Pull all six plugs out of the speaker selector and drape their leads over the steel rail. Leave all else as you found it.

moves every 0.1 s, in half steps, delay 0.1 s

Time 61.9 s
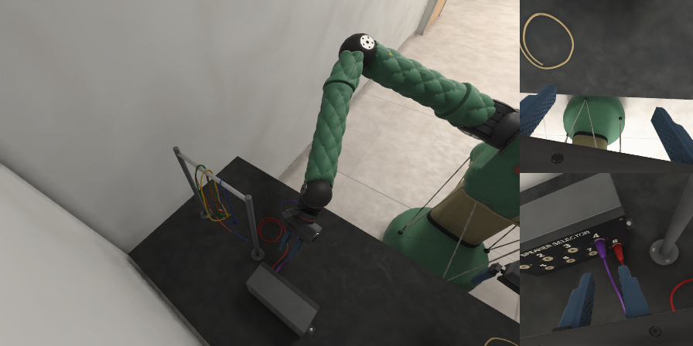C552 R510688316460577450425505566029e578599455 L637669280500600500435500576110e738631207

R495502491
hold
R502494501
hold
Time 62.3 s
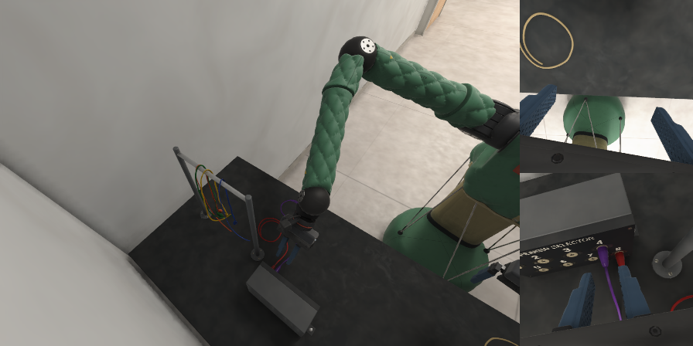C552 R508689314460577450422500563029e577598450 L637669281500600500435500576110e738630207

hold
hold
R503496499
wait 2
R494508489
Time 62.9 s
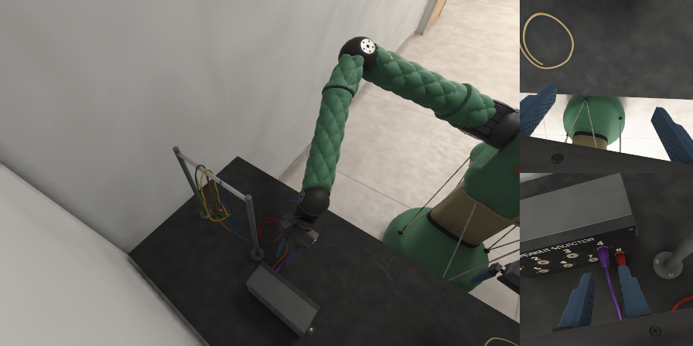C552 R508690314460577450423500563029e577599450 L637669280500600500435500576110e738631207

R485522479
R481528473
R483526474
R487516480
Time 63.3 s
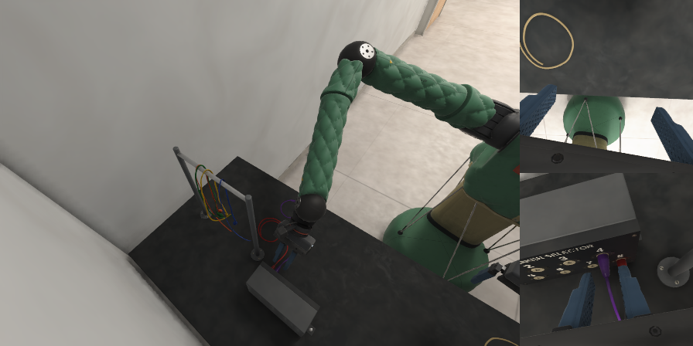C552 R505694310460577450423500563029e575600444 L637669280500600500435500576110e738631207

R494508489
R498500495
hold
R503498499
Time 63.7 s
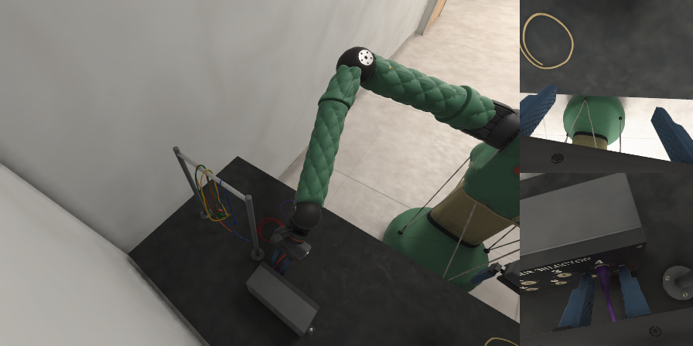C552 R502697307460577450423500563029e574602440 L637669280500600500435500576110e738630207

R503498499500498500471
hold
hold
hold
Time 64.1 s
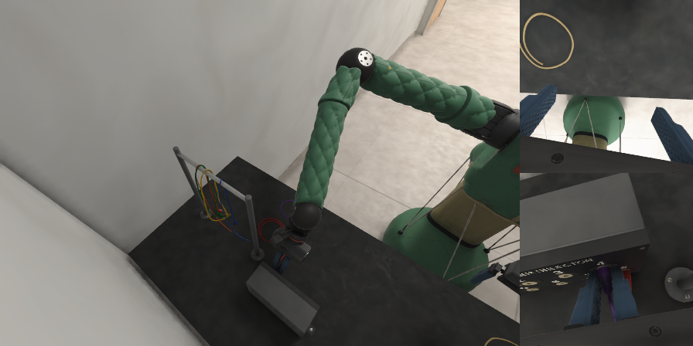C552 R503697307460577450422500562013e574603440 L637669280500600500435500576110e738631207

R503496503
R504496506
R509496510
R513496516
R517496522
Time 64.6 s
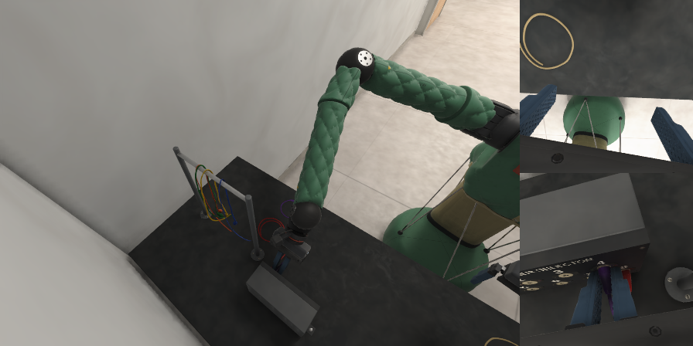C552 R503697307460577449422501562013e574602441 L637669280500600500435500576110e738631207

R520496525
R520496521
R515496510
R507498503
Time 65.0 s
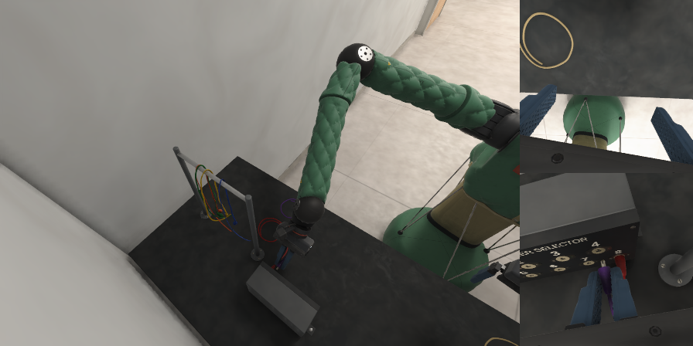C552 R506697312460577450422500563013e575601445 L637669281500600500435500576110e738630207

hold
hold
R506470507497502503500
R509440510493502506500
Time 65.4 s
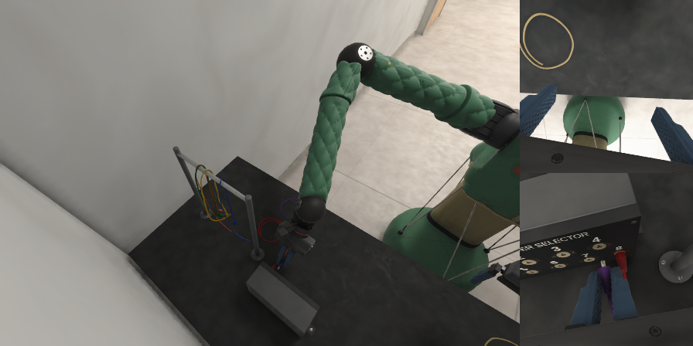C552 R506697312460577450422500563013e575601446 L637669280500600500435500576110e738631207

R514408514490500509500
R517392516487500510500
R519384518487500512500
R517380517487500512500e518486546
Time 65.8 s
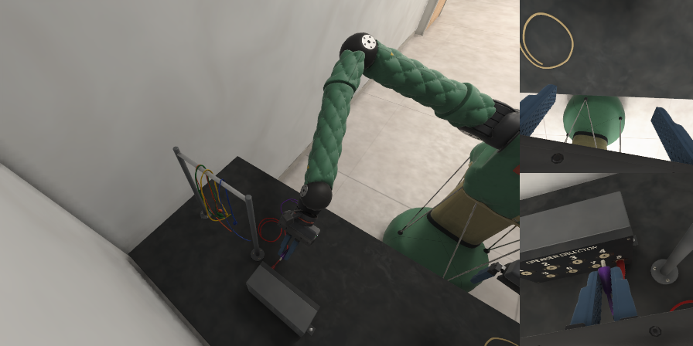C552 R508681315456571445422500563013e579596455 L637669280500600500435500576110e738631207

R517380517487500512500e517490543
R517382516487498510500e517490539
R516380515487500512500
R514378512485500511500
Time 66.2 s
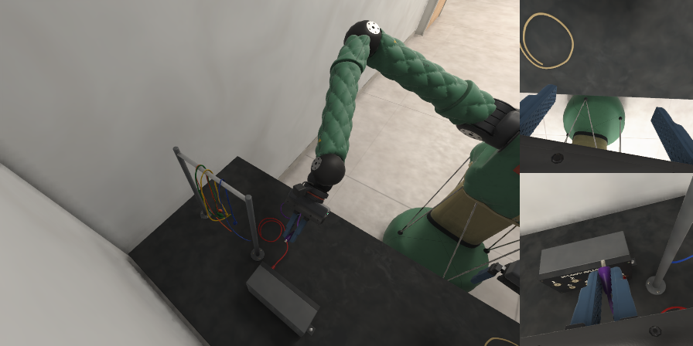C552 R511657318450561439422500563013e584593467 L637669280500600500435500576110e738631207

R513376512485500511500
R509378510487500512500
R506378507487500512500e511488511
R505378504487500512500e509488504
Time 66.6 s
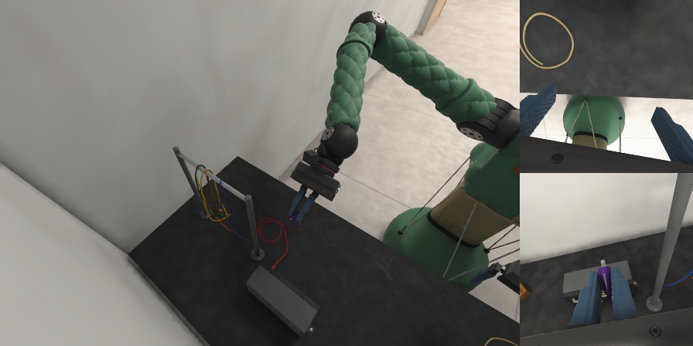C552 R513632321446551433422500563013e590590476 L637669280500600500435500576110e738631207

R501376503487500510500e509484499
R502372501487500510500
R501376498487500510500
R497376497487500512500
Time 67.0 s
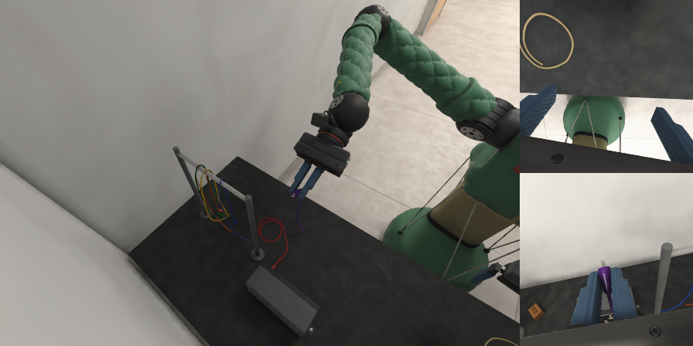C552 R513607322443540429422500563013e593586479 L637669280500600500435500576110e738631207

R494378493487500510500
R492378493487500510500
R493376491487500512500e502478468
R493376491487500512500e501480466
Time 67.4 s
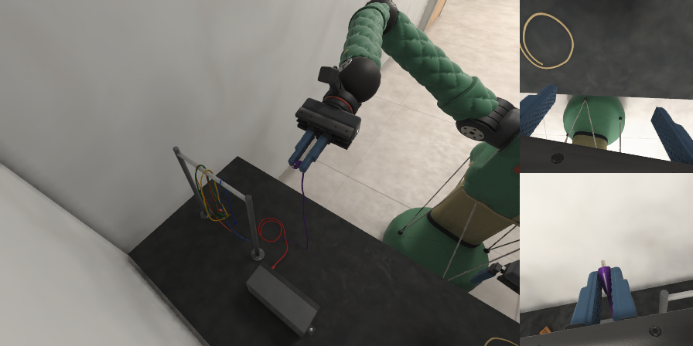C552 R512582321440530426422500563013e596580477 L637669280500600500435500576110e738631207

R487376484485500511500e498476456
R478380474484500513500e495472442
R464400455487502510500e487472419
R449418439493504508500
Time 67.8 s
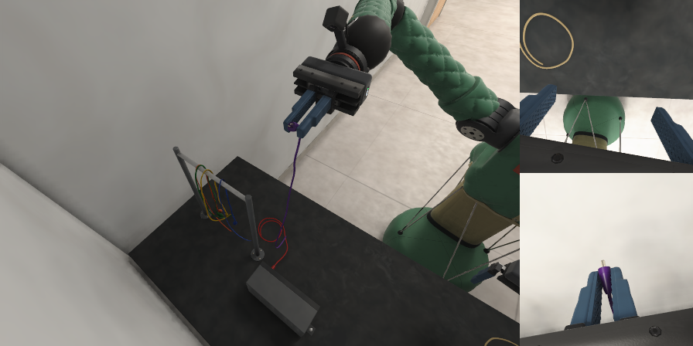C552 R508558317438517423422500563013e597575471 L637669280500600500435500576110e738631207

R436444423494504504500
R429464420494504504500
R415480433494504504500
R405488458495504502500
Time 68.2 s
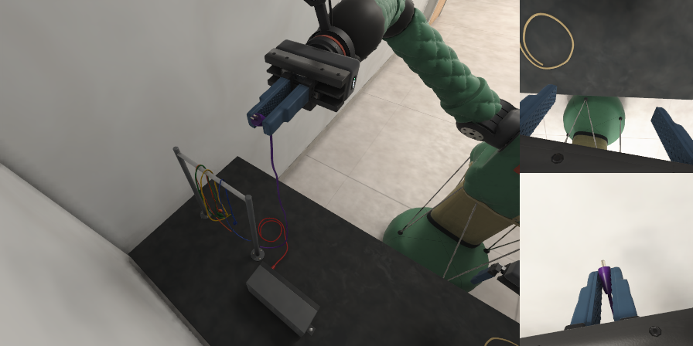C552 R495545303436512424423501564013e594570450 L637669280500600500435500576110e738631207

R399504500493504497500
R402516536490504492500
R407522564488502491500
R417522572488502491500
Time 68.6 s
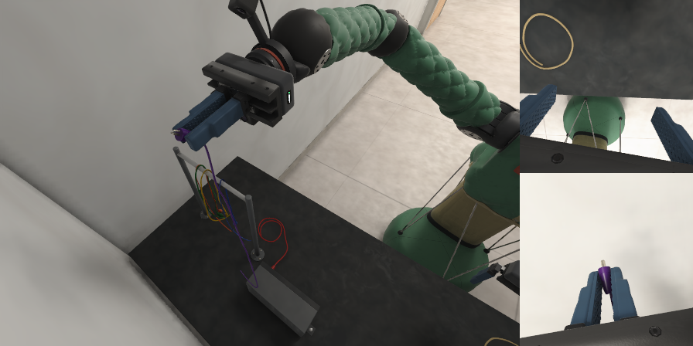C552 R474546300435510425425506566013e586578437 L637669280500600500435500576110e737630207

R421524574491502490500
R424524575491502490500
R442528580490502487500
R465528592487502484500
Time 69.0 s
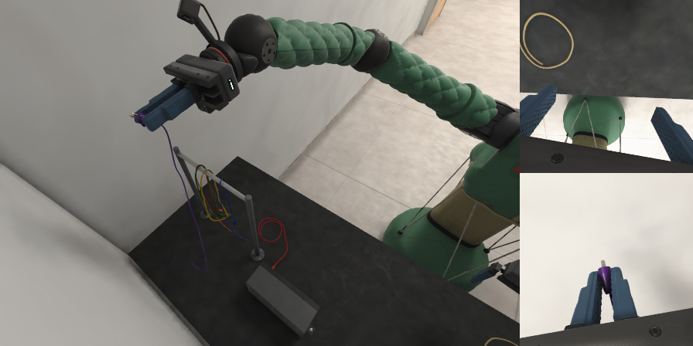C552 R456551315435509425426516566013e579590438 L637669280500600500435500576110e738630207

R506528597485504479500
R542524594482504475500
R567524591481504473500
R576526584483504472500
